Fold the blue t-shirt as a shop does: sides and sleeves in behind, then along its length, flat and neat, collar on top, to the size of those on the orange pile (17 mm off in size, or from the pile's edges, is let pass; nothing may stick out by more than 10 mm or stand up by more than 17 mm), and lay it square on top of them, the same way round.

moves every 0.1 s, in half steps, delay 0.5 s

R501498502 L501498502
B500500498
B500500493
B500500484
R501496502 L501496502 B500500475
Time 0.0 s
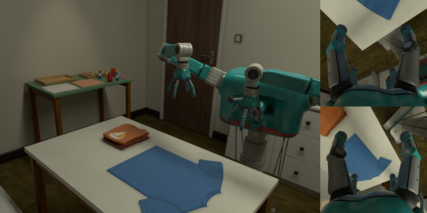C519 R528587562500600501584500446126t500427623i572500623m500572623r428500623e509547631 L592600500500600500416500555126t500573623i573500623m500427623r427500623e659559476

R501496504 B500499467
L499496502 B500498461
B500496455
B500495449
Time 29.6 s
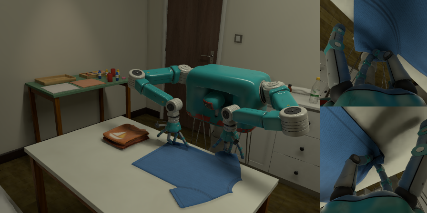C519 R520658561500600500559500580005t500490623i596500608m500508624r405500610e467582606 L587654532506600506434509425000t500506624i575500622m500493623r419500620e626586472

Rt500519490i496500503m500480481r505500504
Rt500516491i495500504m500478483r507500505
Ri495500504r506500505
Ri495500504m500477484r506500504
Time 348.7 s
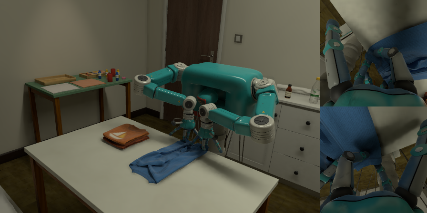C519 R540658570498600497542504591016t500479622i596500608m500509624r404500609e475589600 L561658548503600504458505409001t500509619i583500618m500494619r419500620e605603489

R502496501t500513494i497500503m500480483r503500503 Li498500501
Rt500518491i495500504m500476478r506500505 Lt500496499i498500501
Rt500515493i495500504m500481484r507500505 Li498500501
Ri495500504m500482485r506500504
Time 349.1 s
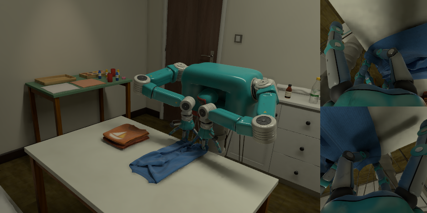C519 R540657570503600507541492591011t500478622i596500608m500503626r404500609e475588600 L561657547503600507458508410001t500508620i580500620m500494620r420500621e607602489

Ri495500504r505500504 Lt500496498m500507496
Ri494500504m500481485r506500504 Lm500508496
R501494502i494500504 L501494502498500499500
R501486502498500499500i494500504 L501488502498500501500
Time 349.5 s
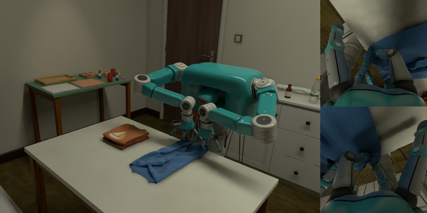C519 R540656570503600507541492591000t500482621i593500611m500495620r408500612e475588600 L561657547503600507458508409001t500508621i577500621m500493620r420500621e607602488

R501482502496500501500i494500503m500480485r504500503 L501482504498500501500
R503480505i494500503r505500502 L501478504496500501500
R503478505497500503500i495500503r503500502 L503476505495502503500
R503476505495502503500t500515492i495500502r500500499 L503476505
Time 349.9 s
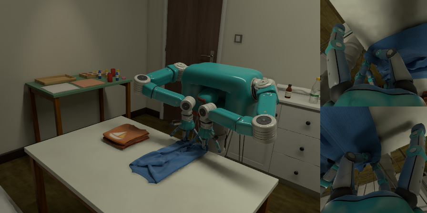C519 R540656570503600507541492591000t500482621i587500616m500495621r414500617e475588600 L561657547503600507458508409001t500507621i576500622m500493621r420500621e607602488

R505474505i496500502m500480484r501500501 L503474505498500501500
R504472507r501500500 L504472507
R504470507r503500501 L506470510498500501500
R506466508498500501500r501500500 L506468510
